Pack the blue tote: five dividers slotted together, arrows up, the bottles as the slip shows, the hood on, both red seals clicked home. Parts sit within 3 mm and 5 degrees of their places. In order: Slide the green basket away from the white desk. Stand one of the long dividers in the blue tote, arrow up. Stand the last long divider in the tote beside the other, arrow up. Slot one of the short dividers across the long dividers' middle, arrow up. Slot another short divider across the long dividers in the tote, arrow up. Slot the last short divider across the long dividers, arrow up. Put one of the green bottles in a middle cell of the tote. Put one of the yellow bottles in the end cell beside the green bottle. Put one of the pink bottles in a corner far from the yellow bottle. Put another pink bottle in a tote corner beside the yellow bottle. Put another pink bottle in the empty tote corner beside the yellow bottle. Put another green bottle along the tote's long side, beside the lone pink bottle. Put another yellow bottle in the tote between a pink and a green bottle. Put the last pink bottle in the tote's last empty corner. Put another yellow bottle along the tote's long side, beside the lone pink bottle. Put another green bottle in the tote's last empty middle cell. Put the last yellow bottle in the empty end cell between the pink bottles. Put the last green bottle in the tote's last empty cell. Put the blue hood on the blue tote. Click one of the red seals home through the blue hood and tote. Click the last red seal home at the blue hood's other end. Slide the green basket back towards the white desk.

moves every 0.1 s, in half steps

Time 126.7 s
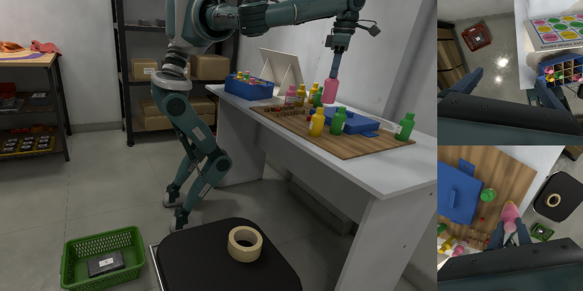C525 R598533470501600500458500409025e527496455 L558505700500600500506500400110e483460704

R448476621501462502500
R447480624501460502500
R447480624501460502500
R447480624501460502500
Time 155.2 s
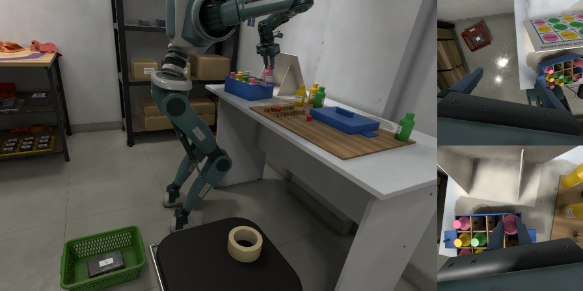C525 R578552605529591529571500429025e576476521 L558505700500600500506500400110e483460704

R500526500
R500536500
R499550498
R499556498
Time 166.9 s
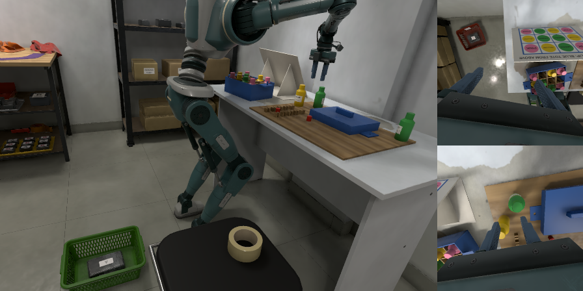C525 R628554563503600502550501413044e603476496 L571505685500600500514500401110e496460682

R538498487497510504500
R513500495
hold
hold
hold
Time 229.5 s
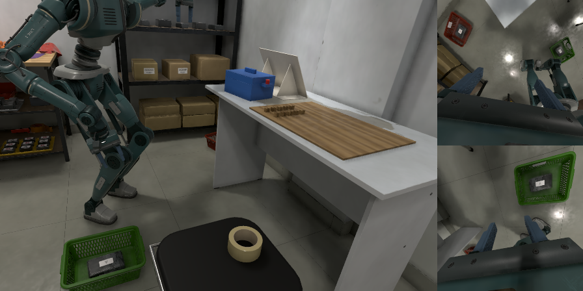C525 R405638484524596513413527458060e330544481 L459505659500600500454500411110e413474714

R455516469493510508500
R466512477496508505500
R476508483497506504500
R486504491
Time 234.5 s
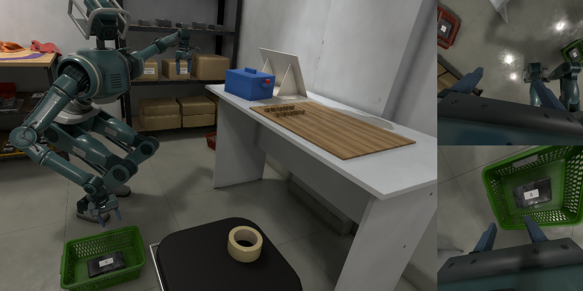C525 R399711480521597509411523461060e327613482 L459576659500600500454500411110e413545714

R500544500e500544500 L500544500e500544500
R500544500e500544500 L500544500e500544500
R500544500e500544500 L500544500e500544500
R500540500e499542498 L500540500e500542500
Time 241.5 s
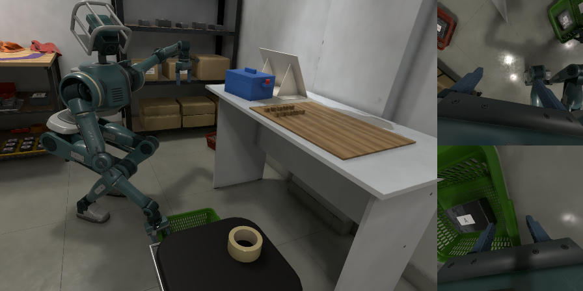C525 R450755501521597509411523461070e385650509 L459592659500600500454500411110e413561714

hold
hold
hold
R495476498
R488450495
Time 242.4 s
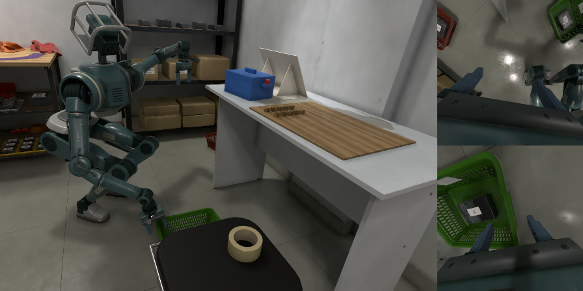C525 R444736500521597508411523461070e366650499 L459592659500600500454500411110e413561714

R455412500
R454416501
R459430503
R469448505
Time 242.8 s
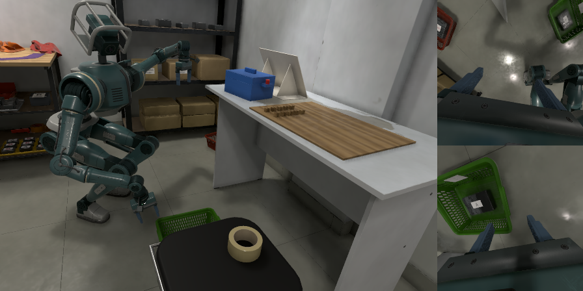C525 R435720501521597509411523461070e352645490 L459592659500600500454500411110e413561714

R483472502
hold
R498500501
hold
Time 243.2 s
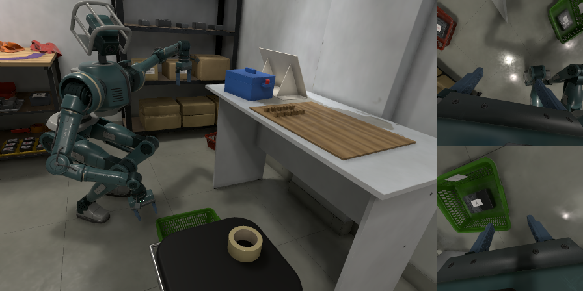C525 R433718501521597509411523462070e350644488 L459592659500600500454500411110e413561714

hold
R500500500
hold
hold
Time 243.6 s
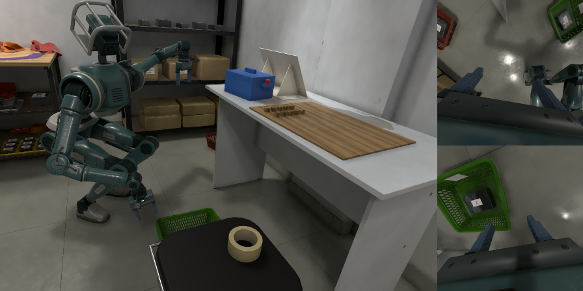C525 R433718501521597509411523462070e350644488 L459592659500600500454500411110e413561714

hold
hold
hold
hold
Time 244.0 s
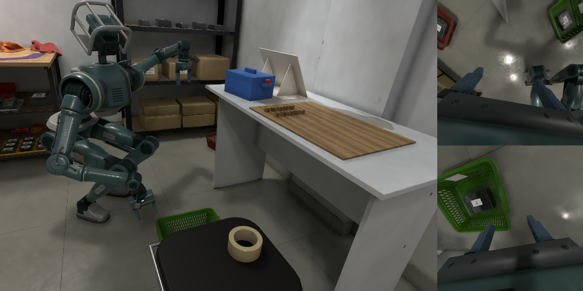C525 R433718501521597509411523462070e350644488 L459592659500600500454500411110e413561714

done
